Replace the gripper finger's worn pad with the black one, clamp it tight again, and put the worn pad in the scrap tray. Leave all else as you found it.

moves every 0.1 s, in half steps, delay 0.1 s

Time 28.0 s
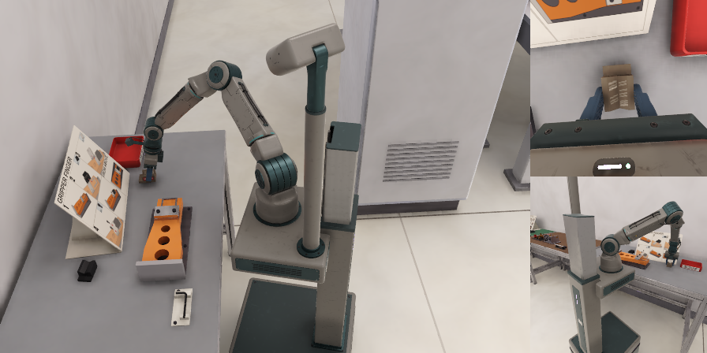C541 R373832636474596498490500600043e458722635

R500482500
R500492500
hold
hold
hold
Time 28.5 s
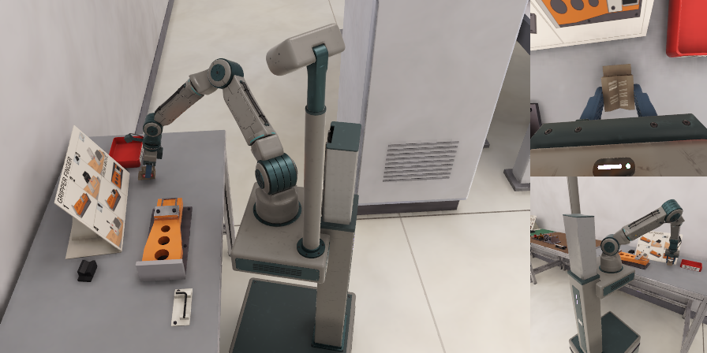C541 R373830636474597498490500599043e459721634

hold
R487480518499522498500e492496493
R471462537500546496500e479490481
R456454555499570494500
R448460566500584496500
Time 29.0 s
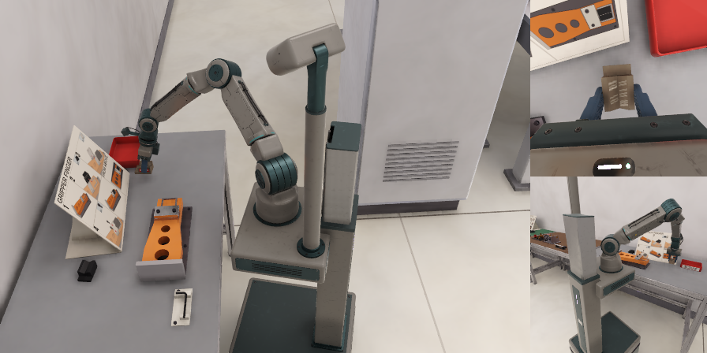C541 R368824643477597504518500598043e455720631

R439464575502594499500
R437468580503592501500
R431486586504580504500
R428506589504564504500
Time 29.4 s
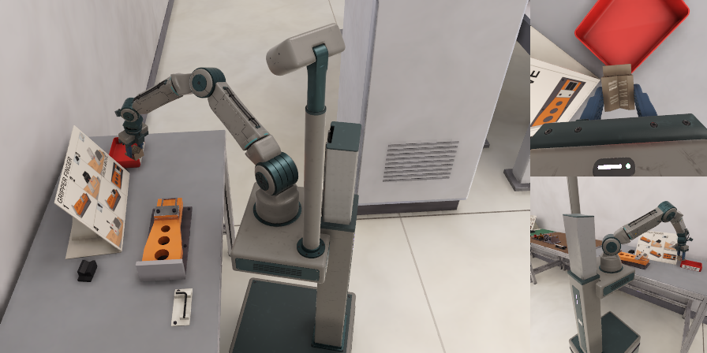C541 R355818659484597517573500569043e441725624

R439522575504540504500
R455526553504518503500
R478518529
R492508511
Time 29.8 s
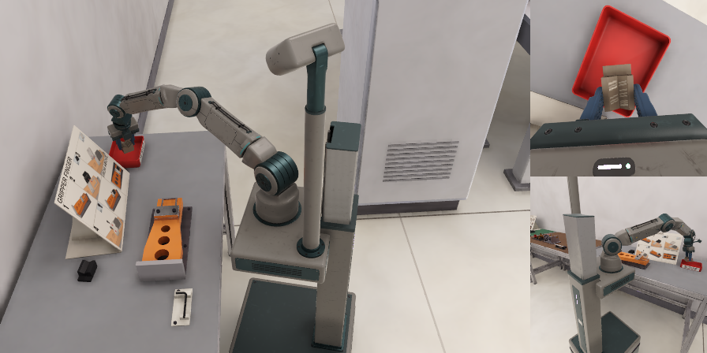C541 R345822670486597521584500554043e431741623

hold
hold
R500526500
R500550500
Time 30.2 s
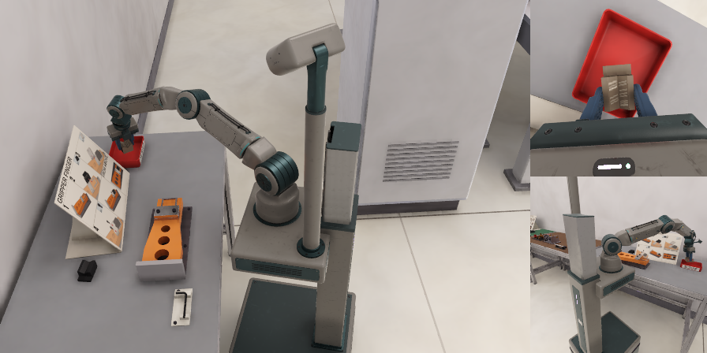C541 R345824671486597522584500554043e430742623

R500562500e493534508
R500550500e495530509
R500536500
R499526498
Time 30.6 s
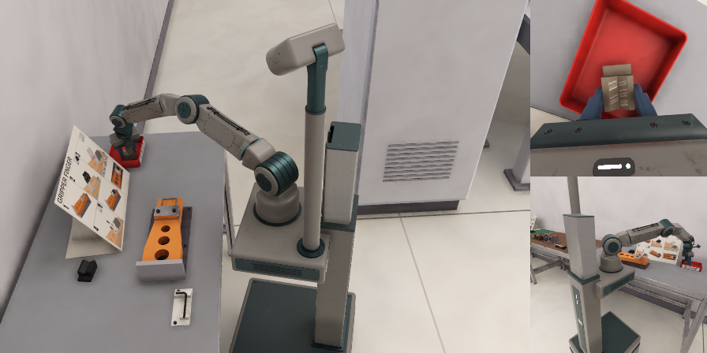C541 R345835671486597522584500554043e429749624

R499514498
R500506500500500500517
hold
hold
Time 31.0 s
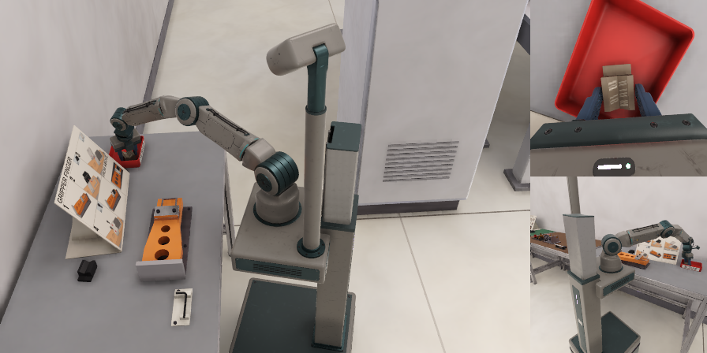C541 R345837671486597522584500554060e429750624

hold
hold
hold
R501466497
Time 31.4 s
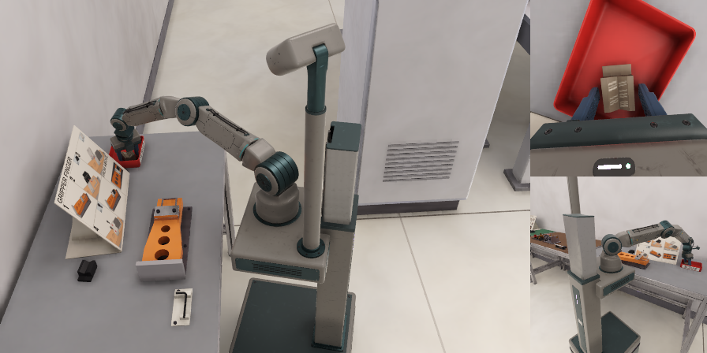C541 R345837671486597522584500554060e429750624

R505434491
R510410479
R516410461497500499500
R523414437494500501500
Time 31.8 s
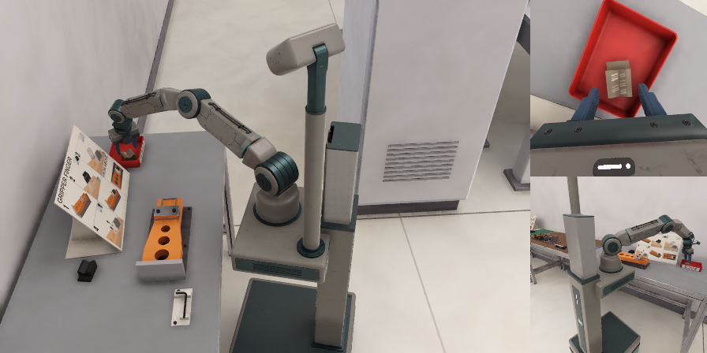C541 R346821667486597521584500554060e432737622

R529422414492500502500e544402480
R531430400492500502500e545406473
R530436394494500501510e542412463
R528446390496502502500
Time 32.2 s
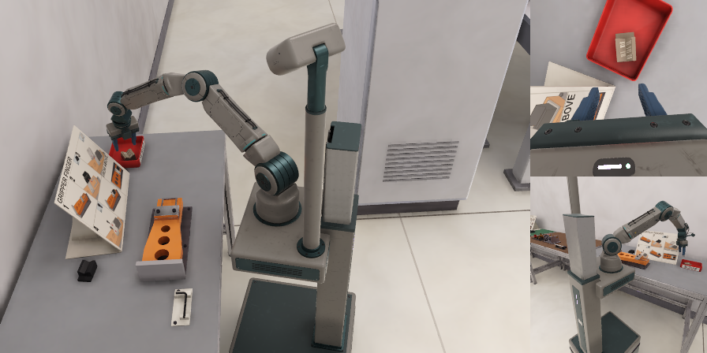C541 R352806648484597517584504554070e441717617

R524456386501504502500
R517468382504508500500
R511476378507510501500
R509484379509510500500e501458426
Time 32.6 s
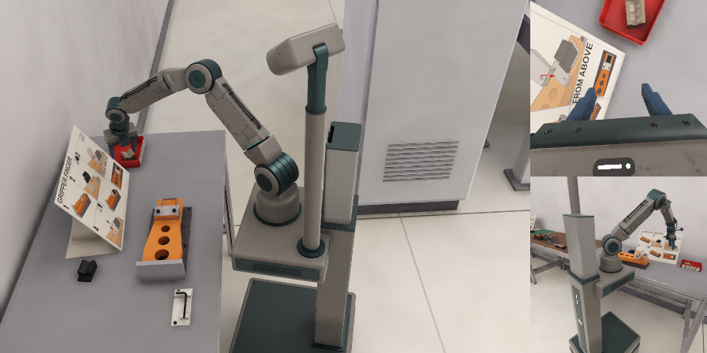C541 R356799624484596521587504550070e444703602

R509486379510510502500e498466428
R509488379512512501500e494474425
R509488377512512501500e493478423
R509488377512510501500e490484425
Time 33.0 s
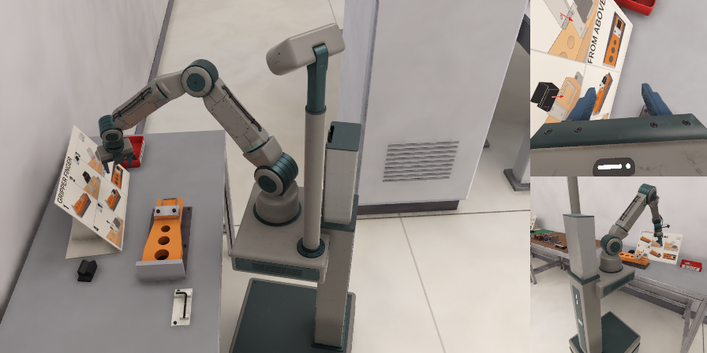C541 R358796599485594530590501543070e444697587

R508488380513510503500e489490428
R508488380513512503500e488496430
R507488378513512503500e486502431
R507488378513510503500e484506432
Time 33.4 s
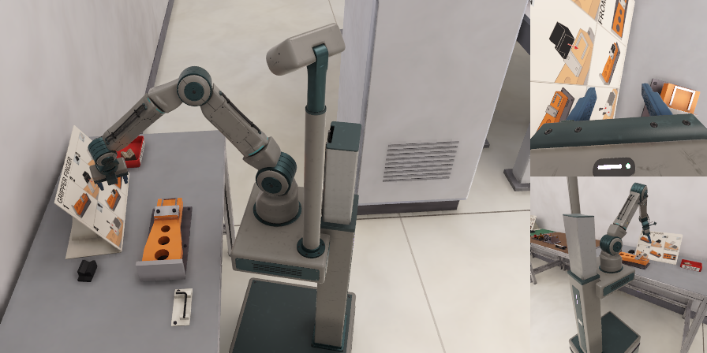C541 R360794574486591539593499536070e441696572

R507490378513510503500e482512433
R504494377511512504500e476518434
R500502377506514504500
R485524385496518504500
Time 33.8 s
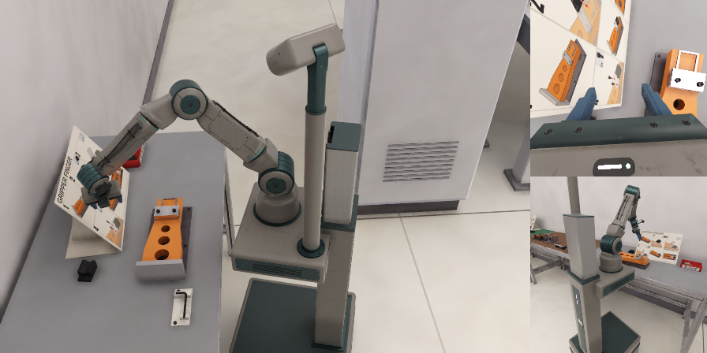C541 R361792549488587547596499528070e436699558

R472548393486522503500
R455572413474524502500
R443588430464526500500
R437598449459528498500e431592514
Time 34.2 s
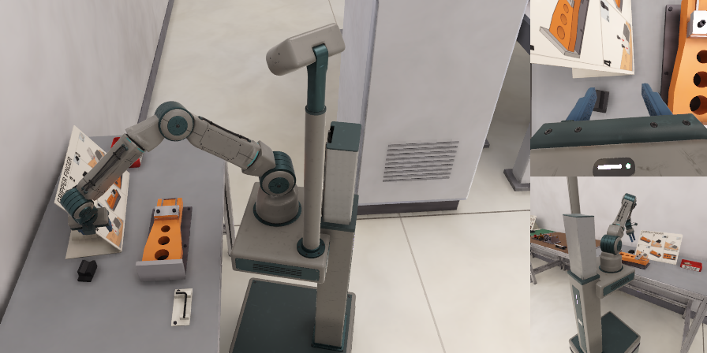C541 R353805529494594534599503511070e424713551

R434598461458528496500e433598522
R443582470465524497500e446586522
R458560478474518497500
R479532488484510499500
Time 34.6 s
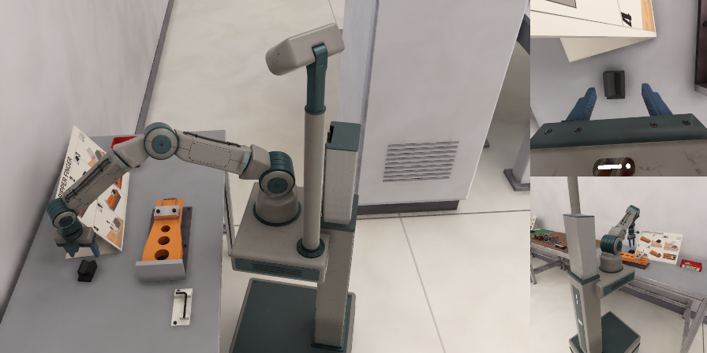C541 R341822523501599512600500493070e413731554

R492512497
hold
hold
R499522503
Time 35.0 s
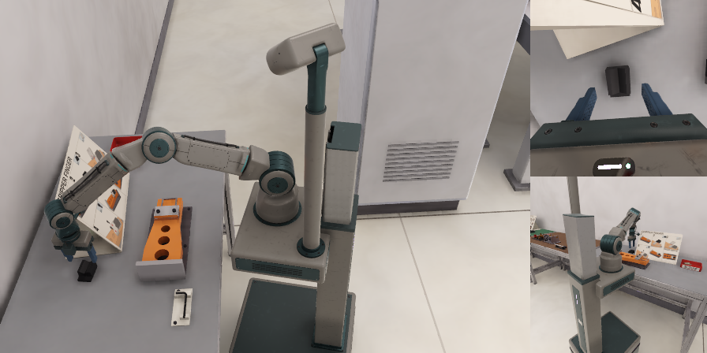C541 R340824522501600509600500491070e412733555

R502544504500498500500
R502552504
R502542504
R500536504
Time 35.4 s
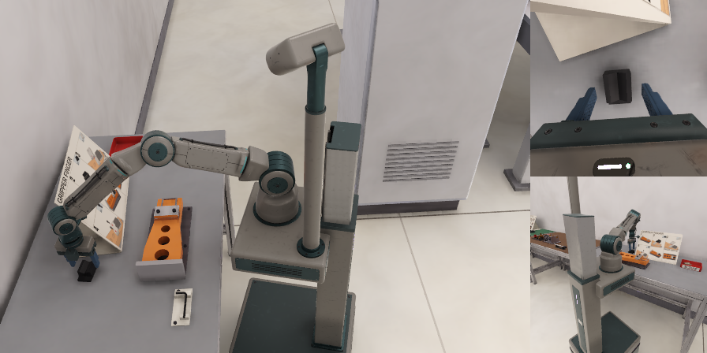C541 R341833523501600509600500492070e411737555

R502532504
R501522502
R500506500
hold
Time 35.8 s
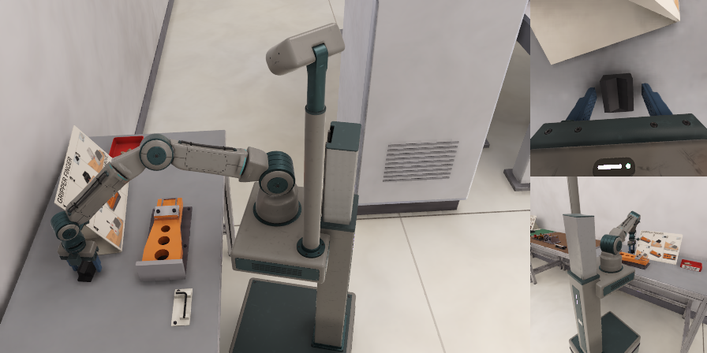C541 R341837523501600509600500492070e410739555

R500498500500500500460
R500500500500500500460
R500500500500500500460
R500500500500500500490
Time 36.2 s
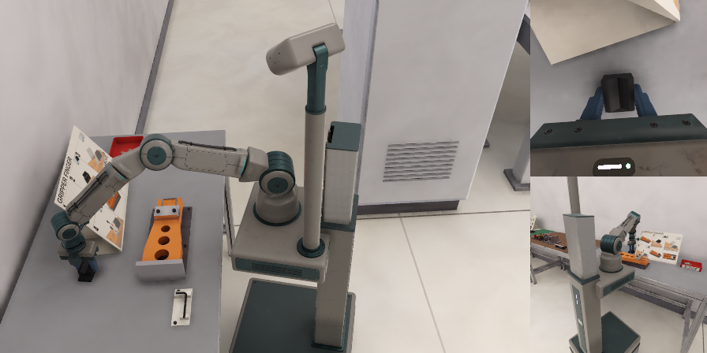C541 R341837523501600509600500492043e410739555

R500498500500500500490
R500484500500500500490
R500470500
R500464500
R501468502
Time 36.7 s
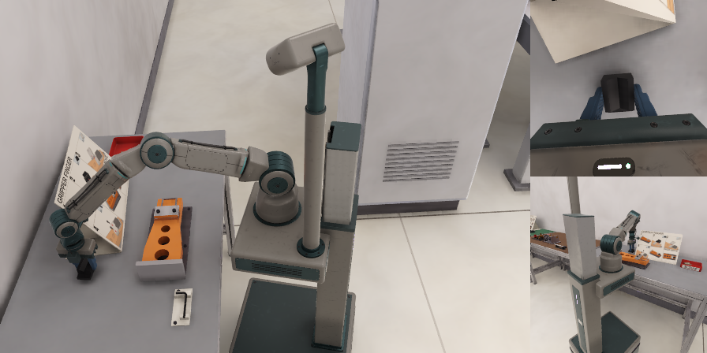C541 R341832523501600509600500492043e411736555

R501482502
R500492500
hold
hold
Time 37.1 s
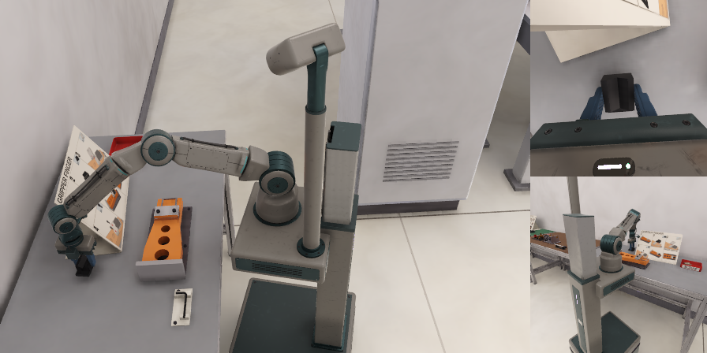C541 R341830523501600509600499492043e411735555

R526476507505500488500
R554452514513502476500
R580430521517502467500e513470498
R592424528519502462500e515468504
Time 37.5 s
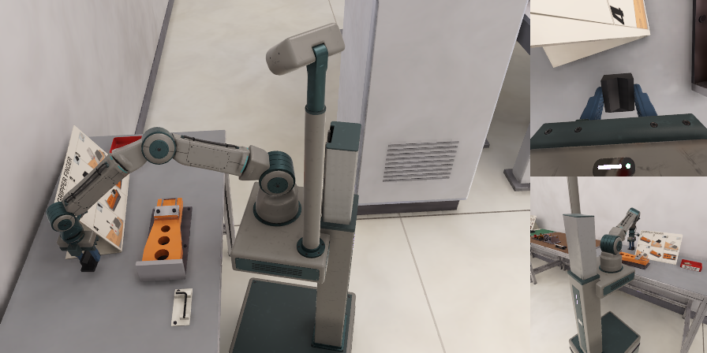C541 R350822525515598516599487491043e413731554

R596424542518500464500e522452513
R595432556515500472500e532438524
R589448572511498486500e545422540
R580462585506496499500e559412551
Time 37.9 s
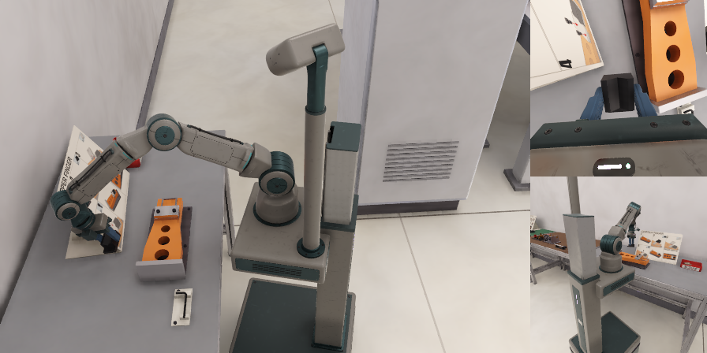C541 R369809536532591526595470489043e420718560

R569478595501494511500e571408558
R561490601498492519500e580412558
R557496606496492524500e585418554
R554498605495492527500e590426547
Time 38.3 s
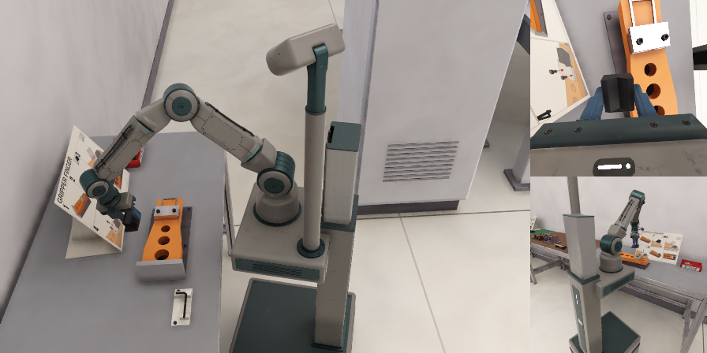C541 R381806556519595526598482494043e436700571

R554500605495492527500
R551500604495492527500
R551498602495492527500
R551502598497492526500
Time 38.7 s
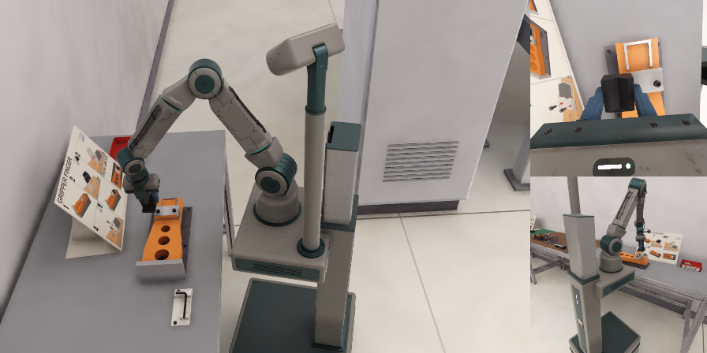C541 R392807577499597524600501500043e455688578

R544514579496494515500
R534526555496494504500
R523536533495494494500
R518538518495496489500
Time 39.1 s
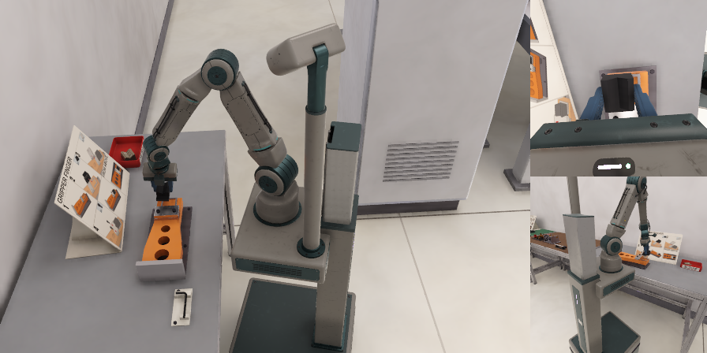C541 R399811590492598520600507504043e460686581

R509524509
R504508503500500496500
hold
R499500498500500500500
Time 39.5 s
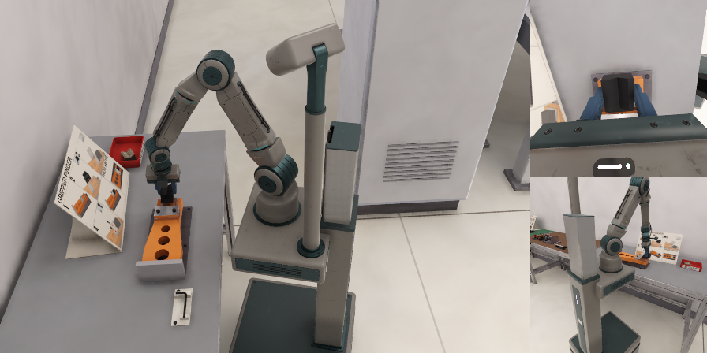C541 R401814591496598519600503505043e458688583

hold
hold
R499502498512500505500e496498484
R500504496521500512500
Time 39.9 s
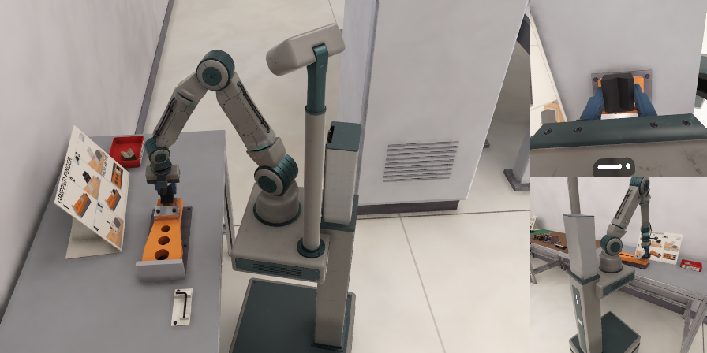C541 R401815591495598521600504505043e457688582

R500506491527498509500
R500508491525498505500
R500510496517500503500
R499508498510500502500
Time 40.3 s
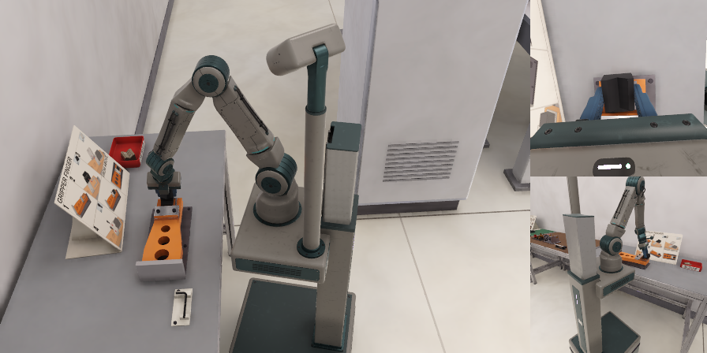C541 R400817590490592537599508507043e454688574

R502504499
R503504501
R504502500
R506502499499502498500
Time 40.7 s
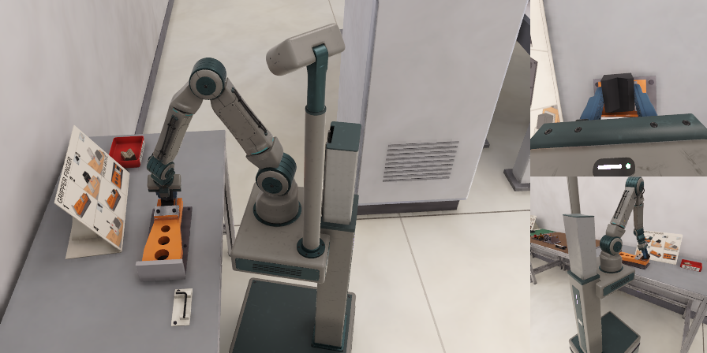C541 R401818590489592538599508507043e453688573

R505502497501502493500
R500502496501504488500
R496504493500504487500
R497504490498504492500
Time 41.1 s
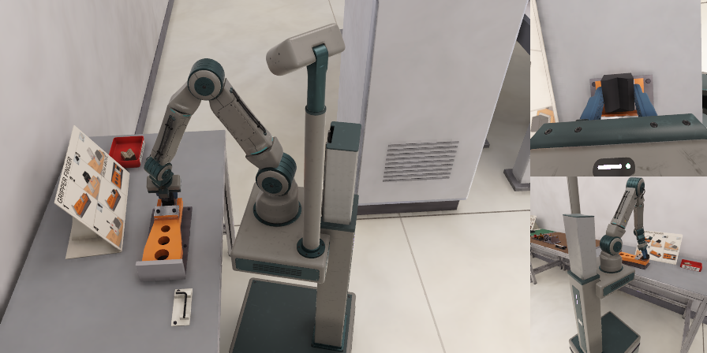C541 R401818589497592539600502505043e450690574

R499504489493502495500
R497504490486500498500
R498506492479500499500
R498506492476500501500
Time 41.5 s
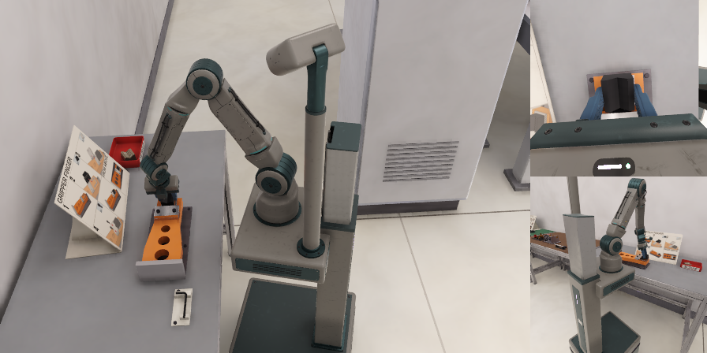C541 R401819587500595531600499504043e450690577

R497506490479500502500
R497504490485500501500
R499502489489500501500
R498502492491500500500
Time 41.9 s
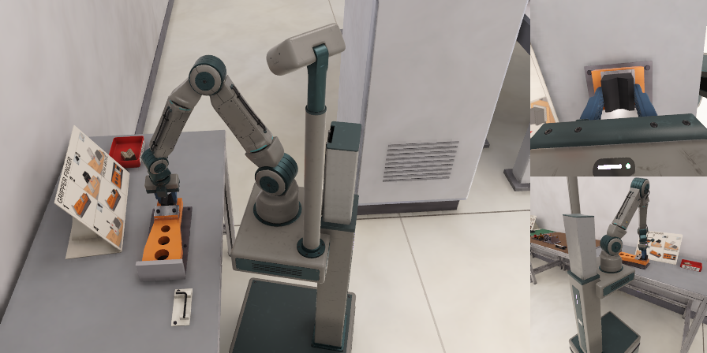C541 R401820585500598519600499504043e452691582

R498502492491498500500
R498502492491496500500
R499502494494500501500
R498502492494502501500
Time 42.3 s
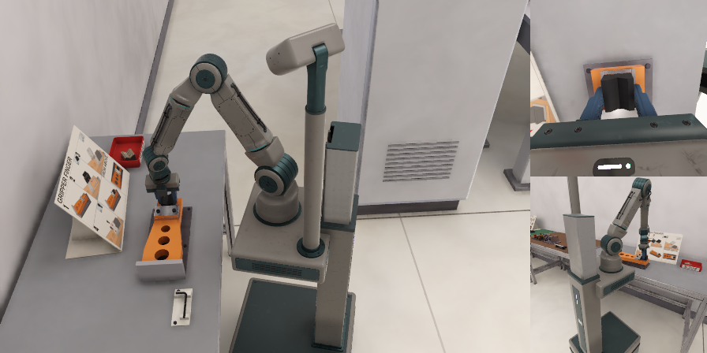C541 R401821585500599515600499504043e452691585

R498502492492502502500
R499502494491500500500
R499502494491500500500
R498502496
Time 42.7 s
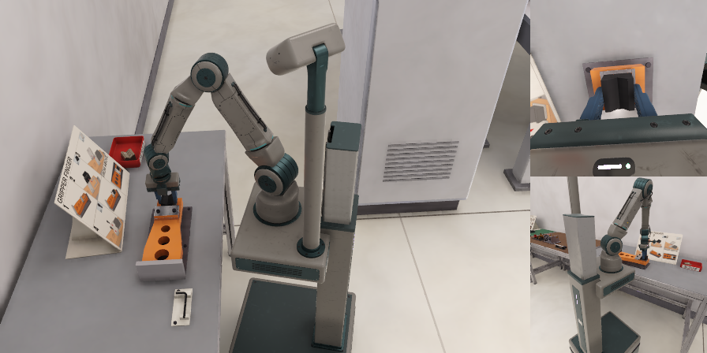C541 R401821586500599510600499504043e453691587

hold
R498500496498500501500
hold
hold
R500500500500500500500
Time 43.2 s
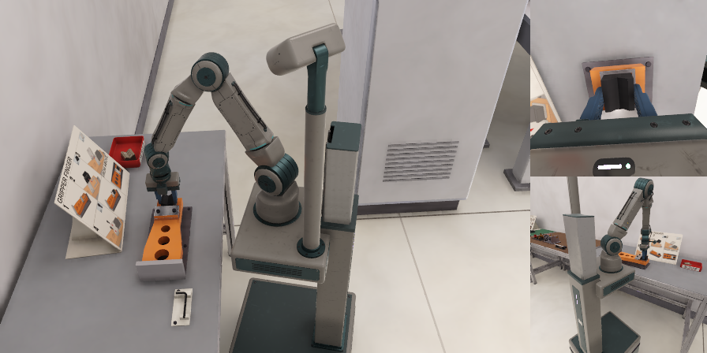C541 R401821586500600509600499504043e453692588

hold
hold
hold
R499500498500500500515
hold
